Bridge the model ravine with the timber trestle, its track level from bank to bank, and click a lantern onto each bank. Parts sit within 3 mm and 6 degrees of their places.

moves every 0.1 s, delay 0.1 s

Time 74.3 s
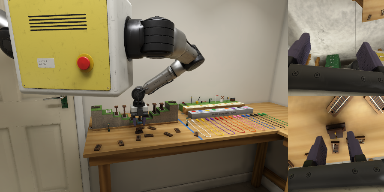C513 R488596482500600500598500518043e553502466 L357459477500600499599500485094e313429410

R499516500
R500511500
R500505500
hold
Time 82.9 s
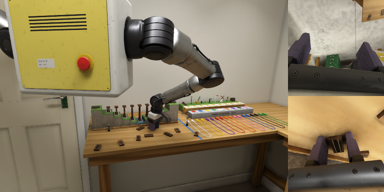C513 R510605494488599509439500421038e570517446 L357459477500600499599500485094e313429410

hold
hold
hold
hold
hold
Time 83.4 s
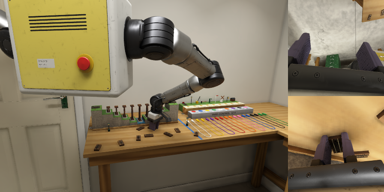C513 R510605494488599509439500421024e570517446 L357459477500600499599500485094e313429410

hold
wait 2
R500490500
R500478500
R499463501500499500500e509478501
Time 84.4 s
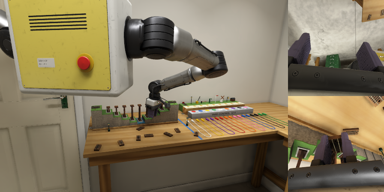C513 R503581495487599508447500415023e573505449 L357459477500600499599500485094e313429410

R445473510500480500500
R438483510500477500500e457494539
R436488511500475500500
R435491511500475500500
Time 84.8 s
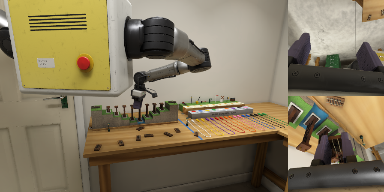C513 R478572499486599503477500403023e556502465 L357459477500600499599500485094e313429410

R435492511500476500500
R436492510500477500500
R439492510500480501500
R448493509500484501500
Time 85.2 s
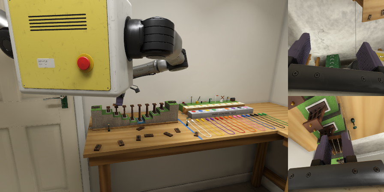C513 R451568503486599498511499401023e531502476 L357459477500600499599500485094e313429410

R458495507500489500500
R472499505500494500500
R483504503501497500500
R493506501
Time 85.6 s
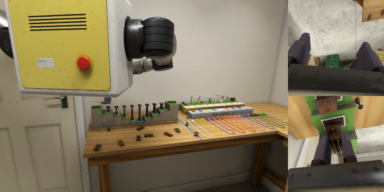C513 R437568506486599496522500403023e518503478 L357459477500600499599500485094e313429410

R498506500
hold
hold
hold
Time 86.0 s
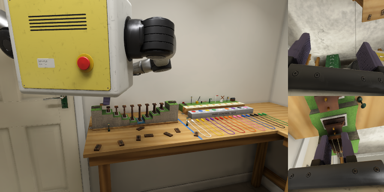C513 R437569505486599497523500403023e517504478 L357459477500600499599500485094e313429410

R501501500
R501503500
R500504500
R499504500
R499504500
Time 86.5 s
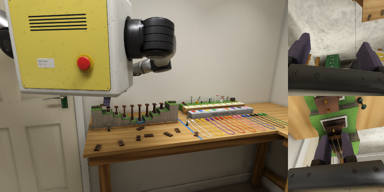C513 R437571506486599497523500403023e517505478 L357459477500600500599500485094e313429410

R499504500
R500503500
R500504500
R500504500
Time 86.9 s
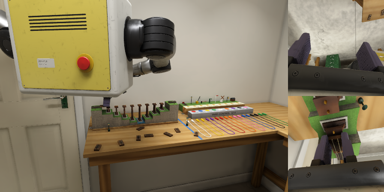C513 R437572506486599497523500403023e517506478 L357459477500600499599500485094e313429410

R500503500
R500501500
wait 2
R500501500500499500510
R500501500500499500509
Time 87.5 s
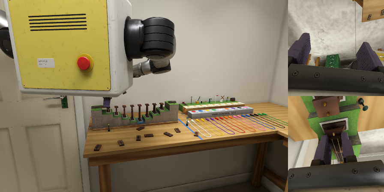C513 R437573506486599497523500403023e517506478 L357459477500600499599500485094e313429410

hold
hold
hold
hold
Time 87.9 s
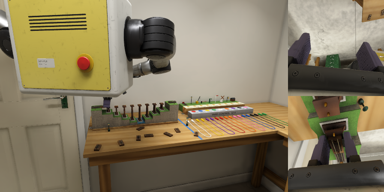C513 R437573505486599497523500403032e517507478 L357459477500600499599500485094e313429410

hold
hold
R500491499
R501483495500499500500
R505484483500494500500
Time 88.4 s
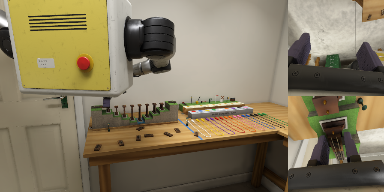C513 R437570505486599497524500403032e518504478 L357459477500600500599500485094e313429410

R507492467501487499505
R507504452502477498500e512494499
R505514444503470497500
R503521443503466497500
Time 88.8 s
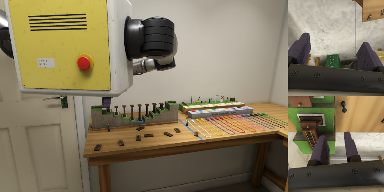C513 R439569490489599496547502412032e522502478 L357459478500600500599500485094e313429410

R500524445503464497500
R499525448503463497500
R498526449503464497500
R498527448502465497500
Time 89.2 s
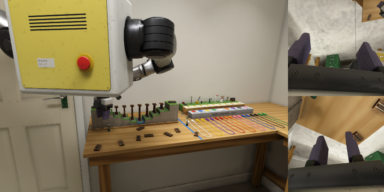C513 R440581464496600497589503454037e517506478 L357459477500600499599500485094e313429410

R498527446502467498500
R498525452502473498500
R499522461502480498500
R499518475501488499500
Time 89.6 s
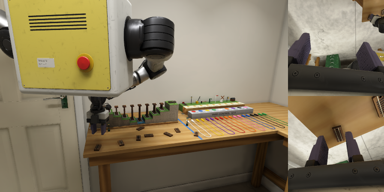C513 R439592443500600500600500493037e507513477 L357459477500600499599500485094e313429410

R499514486500494500500
R500510496
R500507499
hold
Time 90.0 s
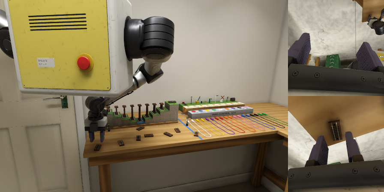C513 R439597440500600500600500499037e505517475 L357459477500600499599500485094e313429410

hold
hold
hold
R500510500
R500520500
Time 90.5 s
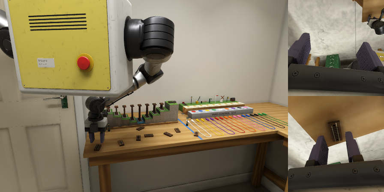C513 R439598440500600500600500499037e505518475 L357459478500600500599500485094e313429410

R500521499
R500516499
R500509500
hold
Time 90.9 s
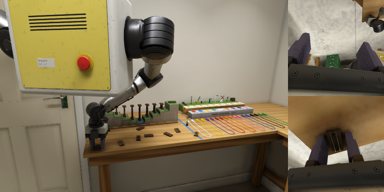C513 R439606439500600500600500499037e504522473 L357459477500600499599500485094e313429410

hold
R500500500500500500463
hold
hold
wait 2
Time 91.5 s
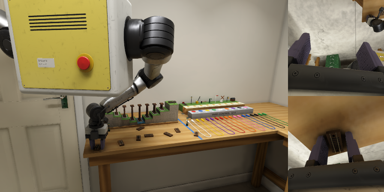C513 R439606440500600500600500499031e504523473 L357459477500600499599500485094e313429410

hold
hold
hold
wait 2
R500490501500501500500
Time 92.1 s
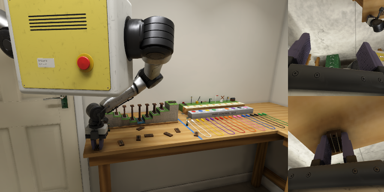C513 R439606440500600500600500499023e504523473 L357459477500600499599500485094e313429410

R501480506500503500500
R502473522500509500500
R504470538500517500500e518474509
R506469551500526500500
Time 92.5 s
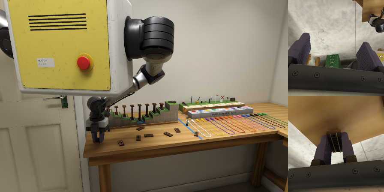C513 R440595448500600500599500485023e509515476 L357459477500600499599500485094e313429410

R507469557500533500500
R507470557500536500500
R506471556500536500500
R506471555500537500500
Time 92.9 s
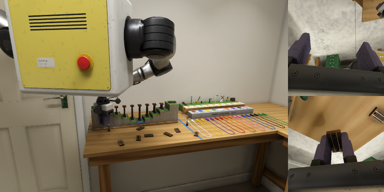C513 R442582472500600500579500438023e519506478 L357459477500600500599500485094e313429410

R506471555500537500500
R507471557500534500500
R506472556500531500500
R505478547500523500500
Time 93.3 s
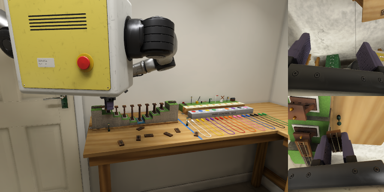C513 R445570496499600499538499407023e522501478 L357459477500600500599500485094e313429410

R504487537501515500500
R503500523501508500500
R501509512500504500500
R500511504
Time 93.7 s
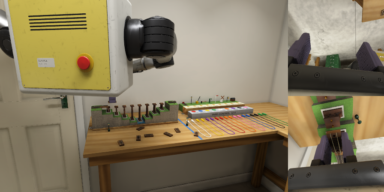C513 R446568508499600499523499403023e520500479 L357459477500600500599500485094e313429410

R500508501
hold
hold
hold
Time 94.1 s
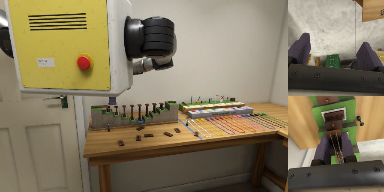C513 R446570508499600499523500403023e519502479 L357459477500600499599500485094e313429410

R500501500
R500503499
R500504499
R499504500
R499504500
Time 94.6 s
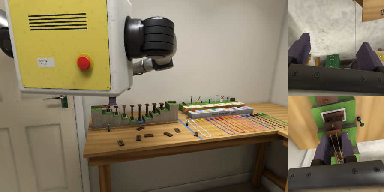C513 R446571508499600499523500403023e519502478 L357459477500600499599500485094e313429410

R499503500
R500504500
R500504500
R500504500
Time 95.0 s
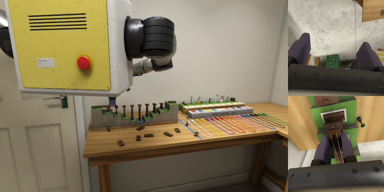C513 R446573508499600499523500403023e519503478 L357459477500600500599500485094e313429410

R500503500
hold
hold
R500501500500500500510
R500501500500500500509
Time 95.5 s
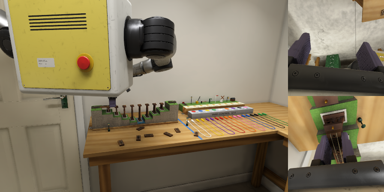C513 R446574508499600499523500403023e519504478 L357459477500600500599500485094e313429410

hold
hold
hold
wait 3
R500491499
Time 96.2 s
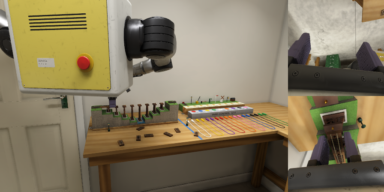C513 R446574508499600499523500403032e518504478 L357459477500600499599500485094e313429410

R501482497500501500505
R503483487500504500500
R506492473500510500500e515492499
R511504459500520500500
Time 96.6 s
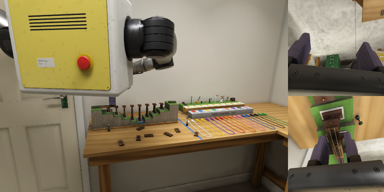C513 R447568504499600500519500402032e523500478 L357459478500600500599500485094e313429410

R515513451500530500500
R516521450499536500500
R515524455499538500500
R515526459500538499500
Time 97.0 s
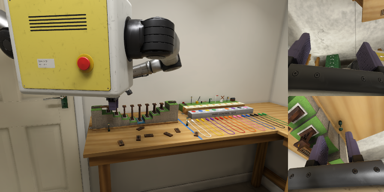C513 R453574484499600500474500403037e532507474 L357459477500600499599500485094e313429410

R515527460500538499500
R515528460499538500500
R515528459499537500500
R515528460500533500500
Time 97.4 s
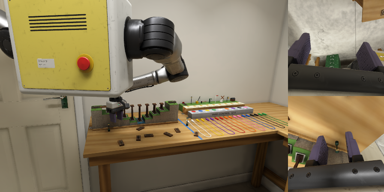C513 R460586467499600500427500432037e540521467 L357459477500600500599500485094e313429410

R513526463500528500500
R511519473500519499500
R507512482500511500500
R504507490500506500500
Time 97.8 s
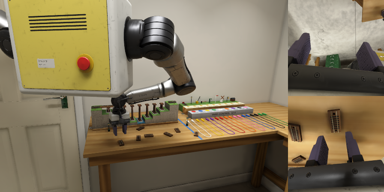C513 R465595453500600500408500461037e545531458 L357459477500600499599500485094e313429410

R502504494
R501502497
hold
hold
